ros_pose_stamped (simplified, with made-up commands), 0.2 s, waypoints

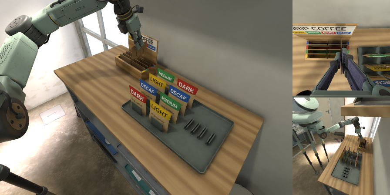R 799 -13 200, 42 -9 -90, -19 -98 0, 2. Base. Camera 268 -412 502, 59 39 -71, 56 -83 2
pose: {position: {x: 0.7990, y: -0.0132, z: 0.1999}, orientation: {x: 0.971, y: -0.094, z: 0.218, w: 0.023}}
gripper: {position: 0.0020}
base: {forward: 0.0000, left: 0.0000, turn_left: 0.000}

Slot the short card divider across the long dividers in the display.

pose: {position: {x: 0.8167, y: 0.0283, z: 0.1886}, orientation: {x: 0.971, y: -0.094, z: 0.218, w: 0.021}}
gripper: {position: 0.0000}
base: {forward: -0.0001, left: 0.0000, turn_left: 0.000}
